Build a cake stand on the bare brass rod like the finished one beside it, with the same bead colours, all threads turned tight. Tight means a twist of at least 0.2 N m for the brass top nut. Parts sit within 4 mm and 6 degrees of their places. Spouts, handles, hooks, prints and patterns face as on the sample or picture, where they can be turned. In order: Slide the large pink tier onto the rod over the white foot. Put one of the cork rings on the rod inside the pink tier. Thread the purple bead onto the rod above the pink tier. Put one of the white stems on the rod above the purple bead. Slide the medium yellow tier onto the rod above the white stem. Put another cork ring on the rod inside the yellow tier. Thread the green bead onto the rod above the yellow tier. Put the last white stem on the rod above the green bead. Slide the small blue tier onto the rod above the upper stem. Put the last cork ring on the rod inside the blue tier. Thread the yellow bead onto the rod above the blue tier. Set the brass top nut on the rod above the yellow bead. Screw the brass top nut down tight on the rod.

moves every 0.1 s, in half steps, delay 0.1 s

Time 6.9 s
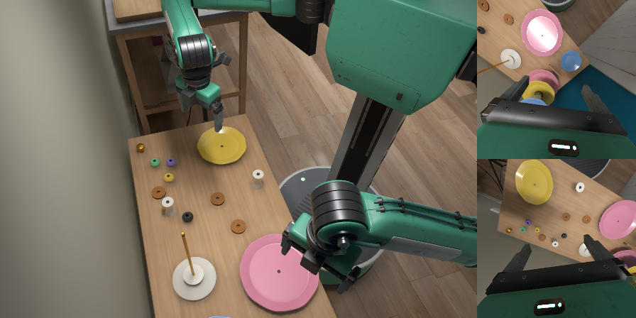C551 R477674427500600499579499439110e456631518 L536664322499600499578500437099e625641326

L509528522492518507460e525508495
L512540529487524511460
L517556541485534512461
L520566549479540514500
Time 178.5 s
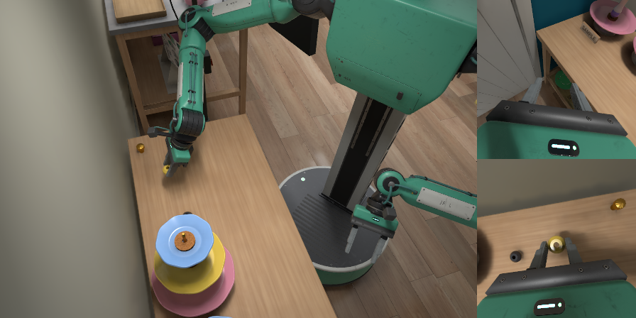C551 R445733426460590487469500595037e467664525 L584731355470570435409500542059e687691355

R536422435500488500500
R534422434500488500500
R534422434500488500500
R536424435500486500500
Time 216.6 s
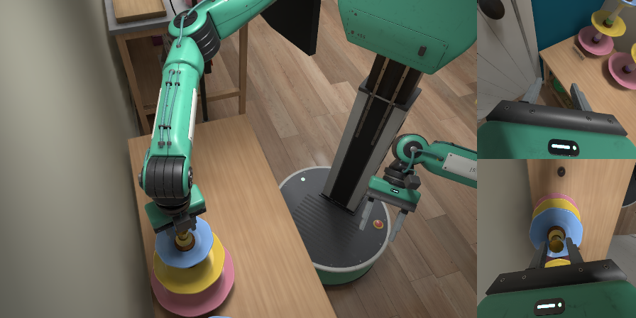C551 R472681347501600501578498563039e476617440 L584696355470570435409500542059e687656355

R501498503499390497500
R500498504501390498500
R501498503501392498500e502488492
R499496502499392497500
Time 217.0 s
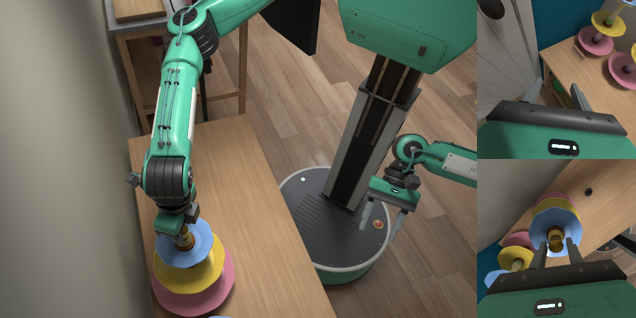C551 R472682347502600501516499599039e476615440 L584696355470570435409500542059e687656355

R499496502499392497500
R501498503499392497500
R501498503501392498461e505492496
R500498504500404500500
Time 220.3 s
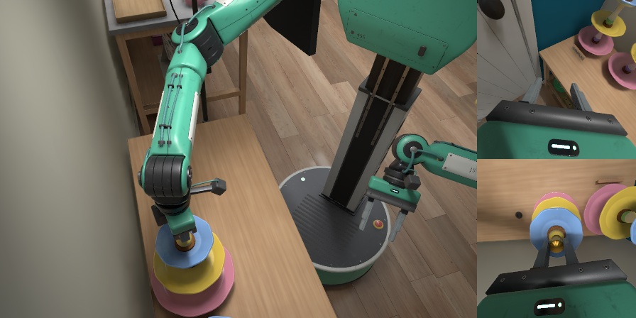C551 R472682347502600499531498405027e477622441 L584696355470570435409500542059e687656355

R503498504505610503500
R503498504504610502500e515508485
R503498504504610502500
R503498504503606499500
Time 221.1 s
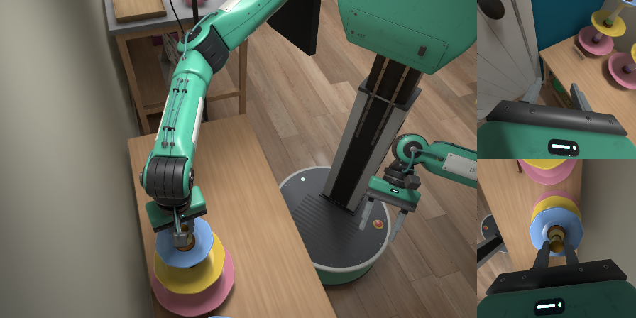C551 R472682347501600500405501470039e481628440 L584696355470570435409500542059e687656355

R501498503501464498500
R498498504501434498500
R498498504499412497500e495484497
R500498504499398497500
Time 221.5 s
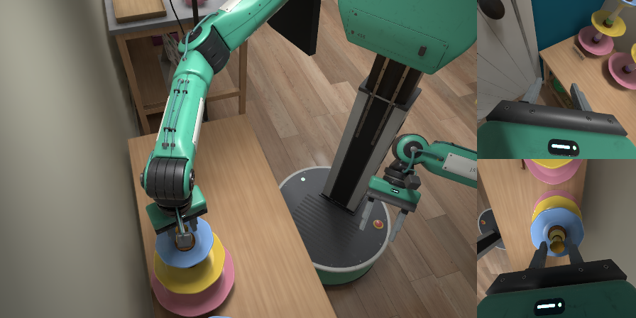C551 R472682347501600501420502440039e480626440 L584696355470570435409500542059e687656355

R501496503501392498500
R501498503501392498500
R501498503499392497500e496486495
R501498503499392497500
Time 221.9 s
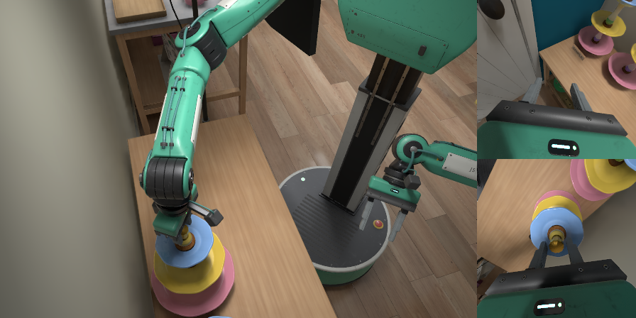C551 R472682347501600501478501402039e479624440 L584696355470570435409500542059e687656355

R498496504501392498500
R500498504501392498500e497484494
R501498503499392497500
R501498503499392497500
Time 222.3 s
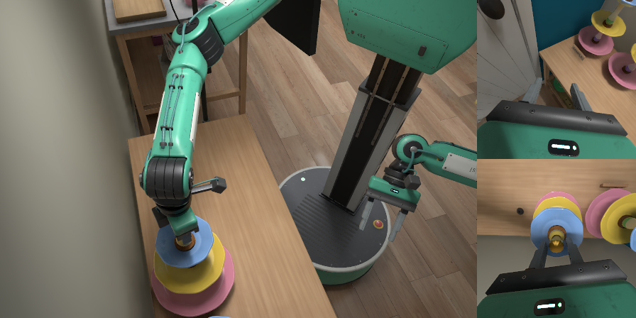C551 R472682347501600501565500424039e477620440 L584696355470570435409500542059e687656355

R501498503501390498500
R501498503501390498500e502486492
R501496503501392498500
R500498504501392498500
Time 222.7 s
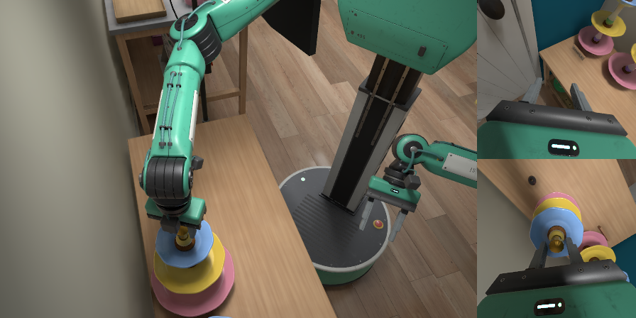C551 R472682347501600501599499486039e477619440 L584696355470570435409500542059e687656355

R501498503499390497500
R501498503499390497500e499488493
R501498503501392498500
R501496503501392498500
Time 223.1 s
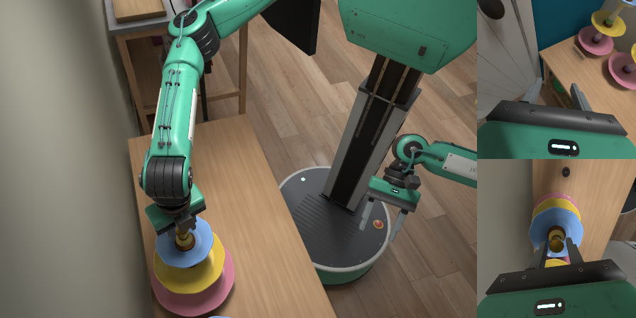C551 R472682347502600501577498564039e476616440 L584696355470570435409500542059e687656355

R501496503499392497500
R501498503499392497500e501490494
R501498503501390498500
R501498503501390498500
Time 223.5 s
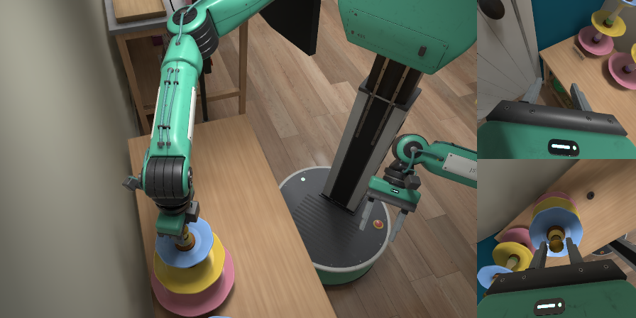C551 R472682347502600501496499600039e475614439 L584696355470570435409500542059e687656355

R500498504499392497500
R501498503499394497461e501492498
R501498503499404497500
R500498504500422500500
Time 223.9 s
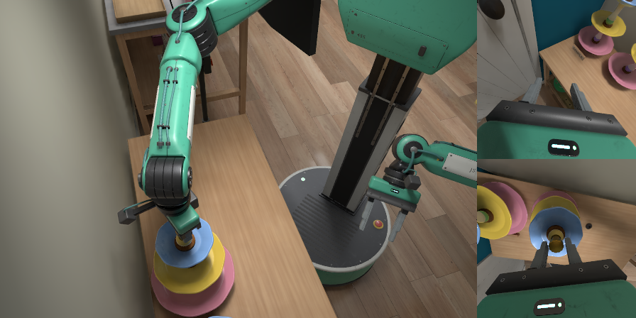C551 R472682347502600501431500572028e475613440 L584696355470570435409500542059e687656355

R500498504498456499500
R498498504499486497500
hold
hold
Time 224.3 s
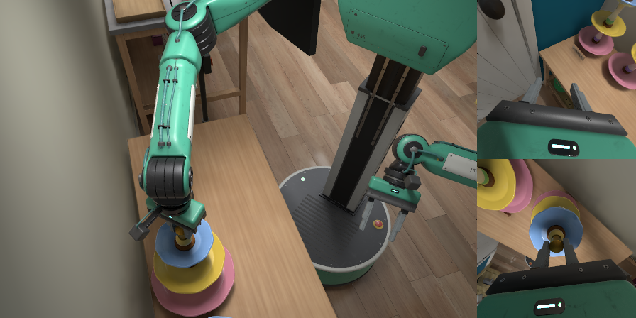C551 R472682347501600501409501542027e475612439 L584696355470570435409500542059e687656355

R501498503500532500500
R501498503500566500500
R500498504499590502500e504502493
R500498504499602502500
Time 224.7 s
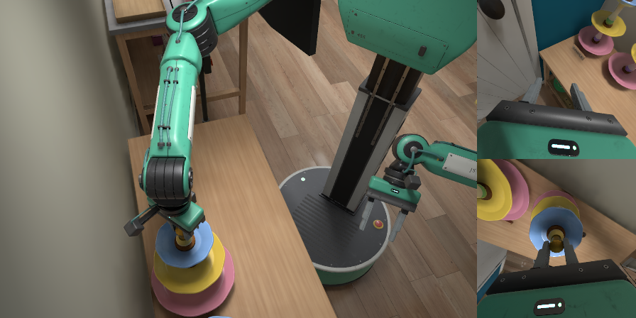C551 R472682347501600501422500563027e475613439 L584696355470570435409500542059e687656355

R500498504499608502500
R501498503500610504500
R501498503500610504500e505504494
R501498503500610504500
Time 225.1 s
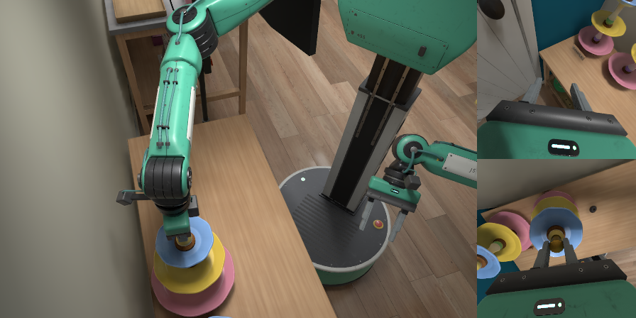C551 R472682347502600501491499600027e475615440 L584696355470570435409500542059e687656355

R501498503501610503500
R501498503501610503500
R501498503500610504500e507506495
R501498503500608504500
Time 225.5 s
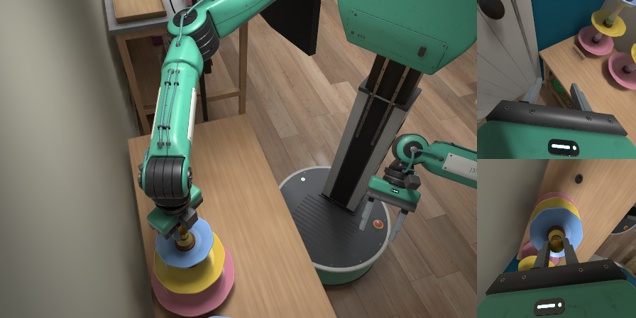C551 R472682347502600501568498573027e476617440 L584696355470570435409500542059e687656355

R501498503500608504500
R501498503500610504500e506508497
R501498503499610506500
R499498502499608506500
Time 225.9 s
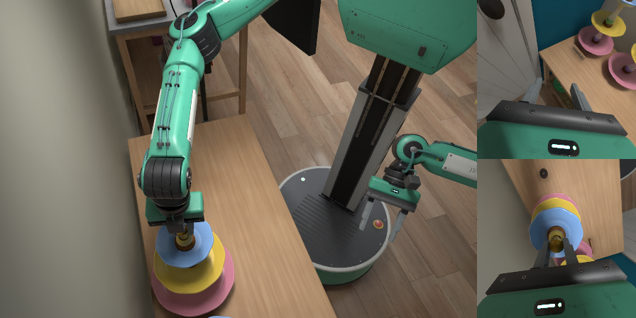C551 R472682347503600501600497499027e477618440 L584696355470570435409500542059e687656355

R499498502501610507500
R501498503503610508500e509504491
R501498503503610506500
R500498504503610506500
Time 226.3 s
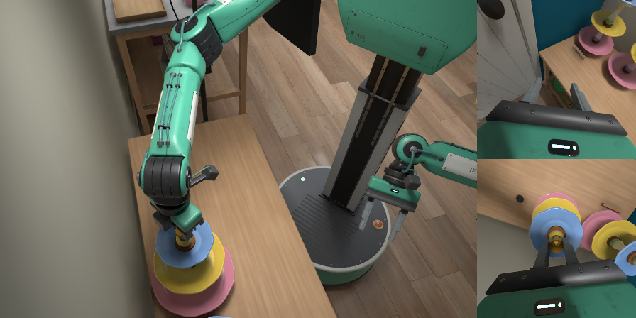C551 R472682347503600499559498419027e477621441 L584696355470570435409500542059e687656355

R500498504504608505500
R502498505505610503500e514504487
R503498504505610503500
R503498504505610503500
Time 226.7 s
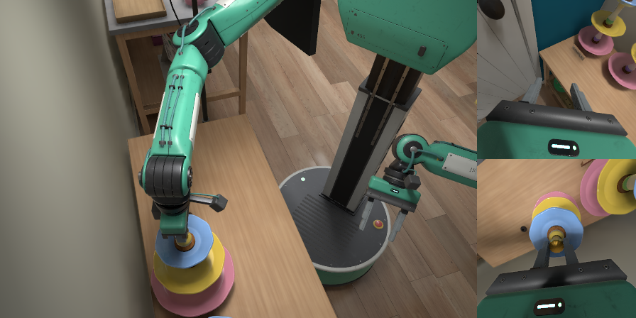C551 R472682347502600499480499402027e479624441 L584696355470570435409500542059e687656355

R503498504504608502500
R503498504502606501500e511506488
R503498504502596501500
R503498504502578501512
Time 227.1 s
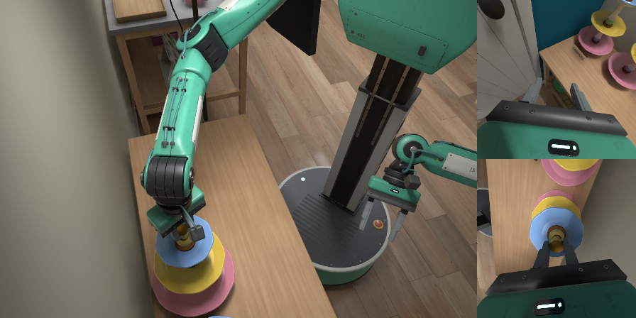C551 R472682347501600500421500439027e480626441 L584696355470570435409500542059e687656355

R503498504500542500500
R503498504501504498500
R501498503501466498500
R499498502500434500500
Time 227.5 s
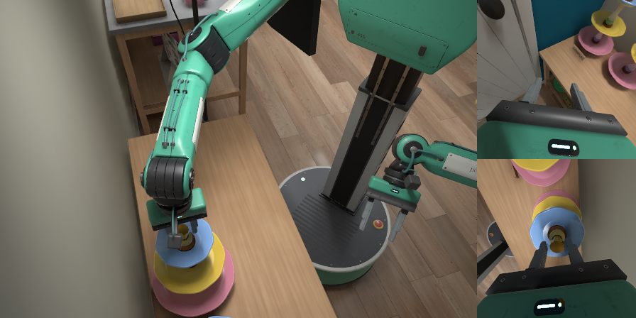C551 R472682347502600500405502469039e481627440 L584696355470570435409500542059e687656355

R498498504500412500500e494484495
R500498504501398498500
R501496503499392497500
R501498503499392497500
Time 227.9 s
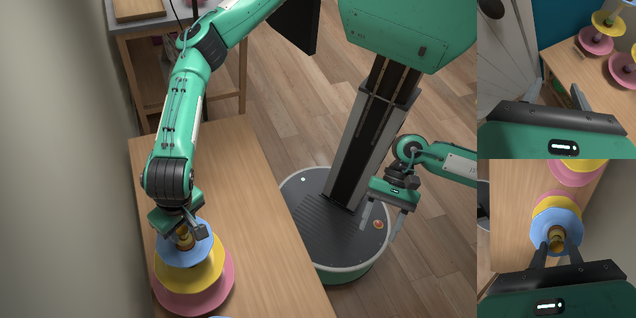C551 R472682347501600501449501414039e479624440 L584696355470570435409500542059e687656355

R500498504501392498500e497482494
R498498504501392498500
R499496502501390498500
R501498503501390498500
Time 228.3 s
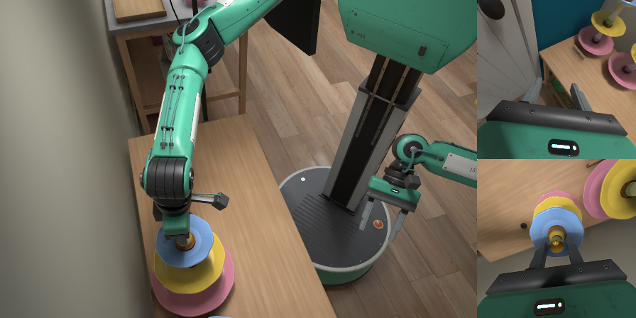C551 R472682347501600501519500402039e478622440 L584696355470570435409500542059e687656355

R501498503499392497500e497488496
R500498504500392496500
R501496503501390498500
R501498503501390498500e502488492
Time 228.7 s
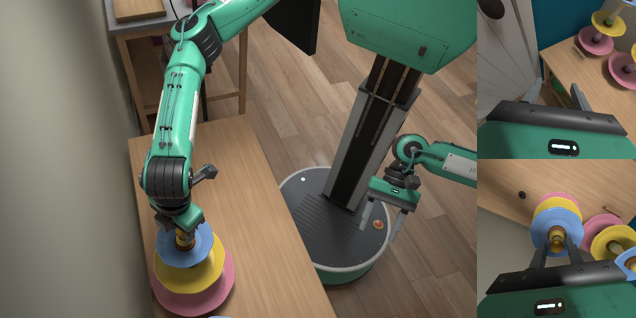C551 R472682347502600500585499448039e477620440 L584696355470570435409500542059e687656355

R501498503501392498500
R501498503499392497500
R501498503499392497500e500490496
R501498503501392498500
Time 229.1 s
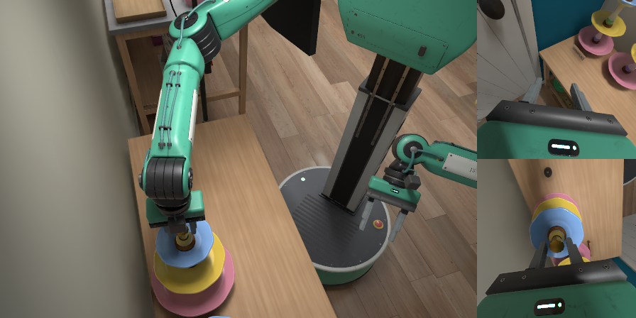C551 R472682347502600501593498537039e476617440 L584696355470570435409500542059e687656355

R501496503501392498500
R503498504499390497500e500490491
R501498503499390497500
R499498502498392499500
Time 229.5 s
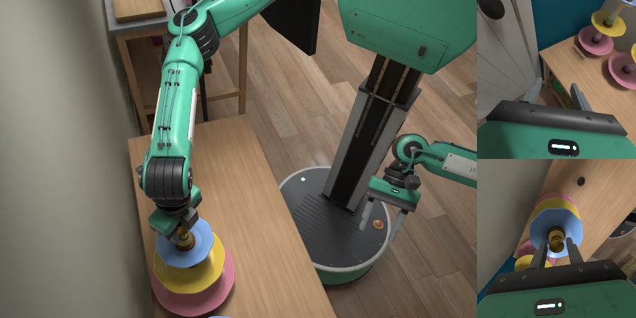C551 R472682347502600501545498589039e476615440 L584696355470570435409500542059e687656355

R501498503499392497500
R500498504501392498500e502490492
R500498504501392498500
R501498503501394498461
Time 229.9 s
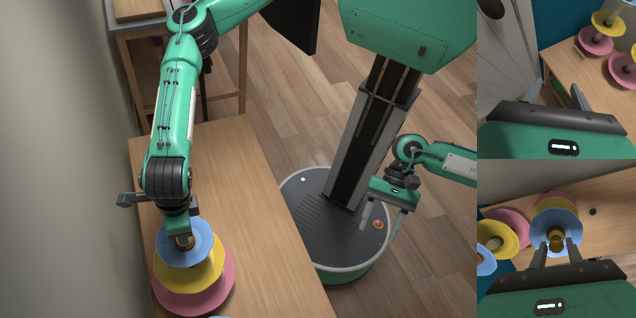C551 R472682347501600501456500590039e475613439 L584696355470570435409500542059e687656355

R501496503499404497500
R501496503499422497500
R501496503498454499500
hold
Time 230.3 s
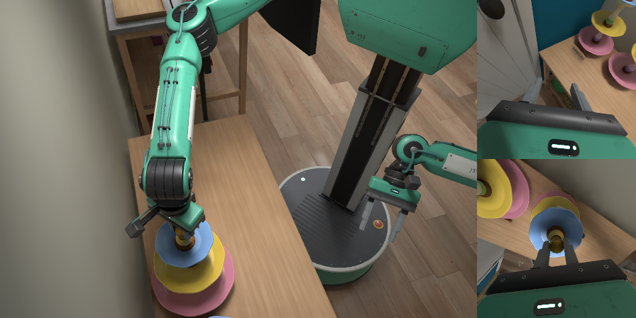C551 R472682347501600501412500548027e475613439 L584696355470570435409500542059e687656355

hold
hold
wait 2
R500496504
hold
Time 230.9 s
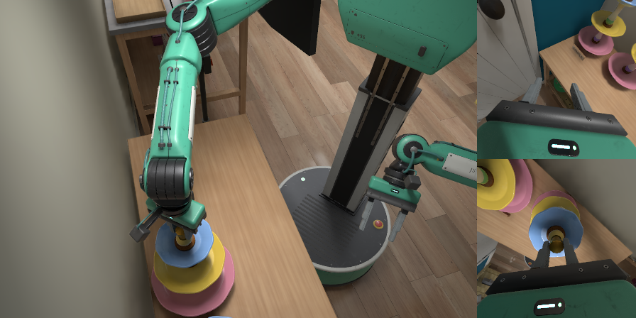C551 R472682347501600501409500542027e475613439 L584696355470570435409500542059e687656355

hold
hold
R501496503498532499500e503496495
R501496503500566500500
R501496503499590502500
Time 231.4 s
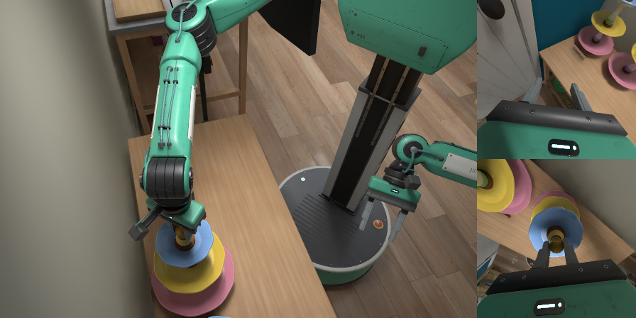C551 R472682347501600501418500557027e475612439 L584696355470570435409500542059e687656355

R501496503499602502500
R501496503499608502500e505504498
R501496503498610504500
R501496503498610504500
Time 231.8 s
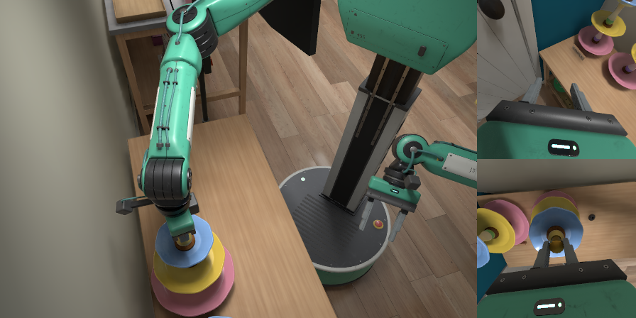C551 R472682347502600501471499596027e475614439 L584696355470570435409500542059e687656355

R501496503500608504500
R501496503500608504500e505504498
R502496501498610504500
R502496501498610504500
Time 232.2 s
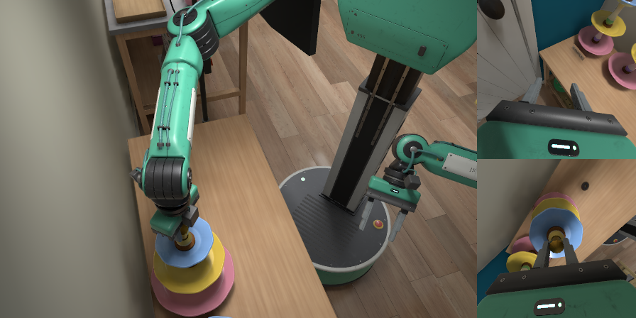C551 R472682347502600501560498580027e476616440 L584696355470570435409500542059e687656355

R502496501500610504500
R501496503500608504500e505504496
R501496503499608506500
R501496503499610506500
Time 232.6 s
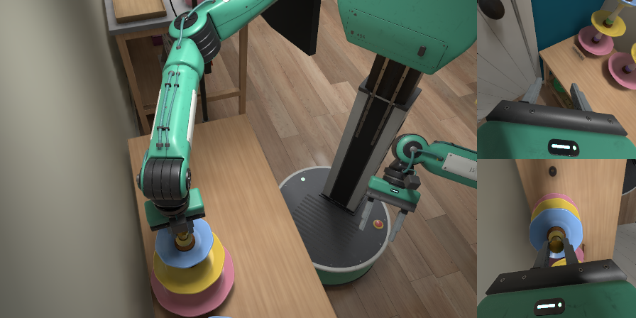C551 R472682347503600501599497510027e476618440 L584696355470570435409500542059e687656355

R501496503501610507500
R501496503501610507500e507504490
R501496503501608507500
R500496504503608506500
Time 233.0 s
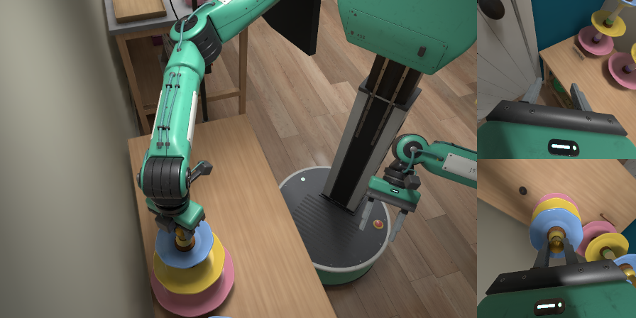C551 R472682347503600499574497433027e477621441 L584696355470570435409500542059e687656355

R500496504504610505500
R500496504504610505500e512504486
R502496505504610505500
R502496505505610503500
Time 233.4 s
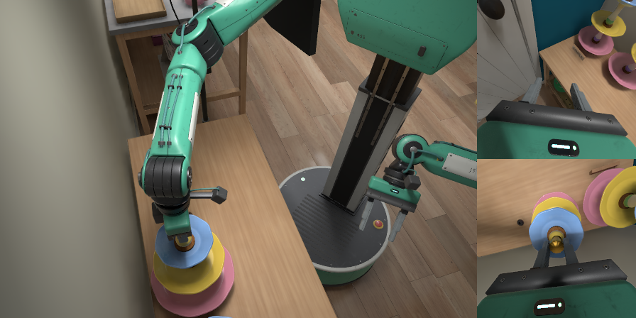C551 R472682347502600499501499400027e478623441 L584696355470570435409500542059e687656355

R503496504504610502500
R503496504504608500500e513504484
R503496504504606500500
R503496504503596499500
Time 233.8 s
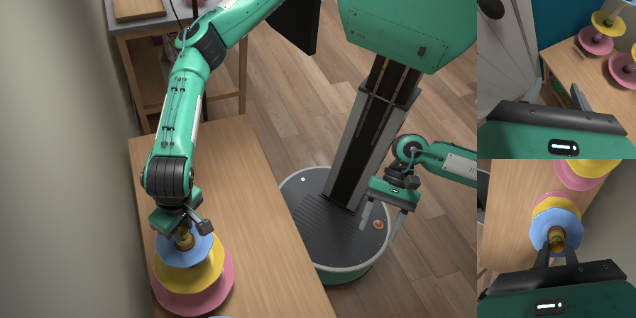C551 R472682347501600499427500431027e479626441 L584696355470570435409500542059e687656355

R503496504503578499512
R503496504503542499500
R502496505501504498500
R500498504500466500500
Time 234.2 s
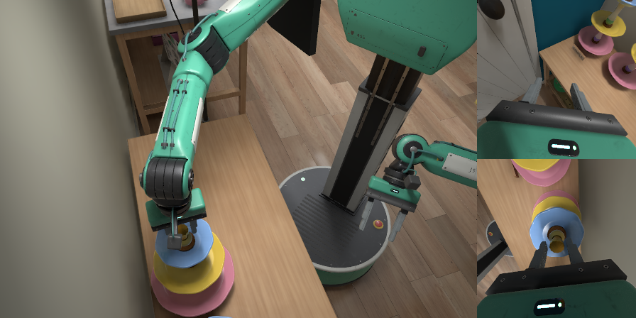C551 R472682347501600501405502470039e481627440 L584696355470570435409500542059e687656355

R501500503500434500500e498486495
R501498503501412498500
R500498504501398498500
R501498503499392497500
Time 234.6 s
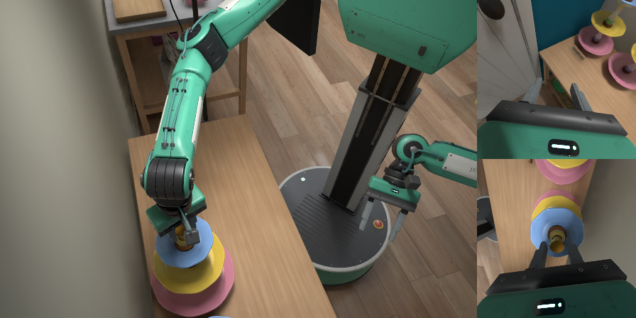C551 R472682347501600501426501433039e480625440 L584696355470570435409500542059e687656355

R501496503500392496500e496482495
R500498504501392498500
R498498504501390498500
R501498503501392498500
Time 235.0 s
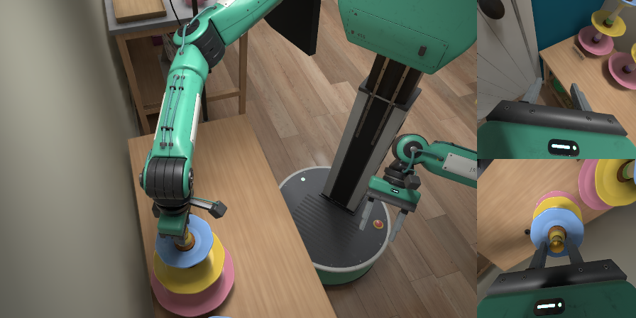C551 R472682347501600501509501400039e478622440 L584696355470570435409500542059e687656355

R501498503499392497500e497484494
R501498503499390497500
R498496504501390498500
R501498503501392498500
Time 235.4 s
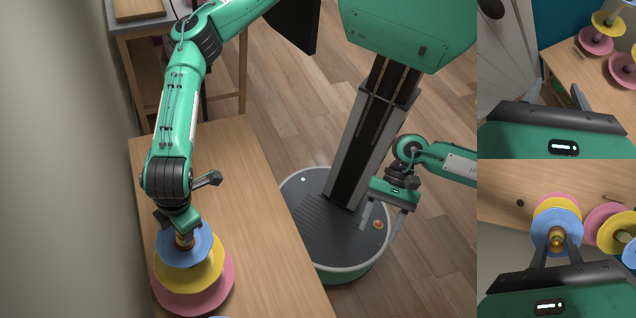C551 R472682347501600500573499431039e477620440 L584696355470570435409500542059e687656355

R501498503501392498500
R501498503501392498500e500486491
R501498503499392497500
R501496503499392497500
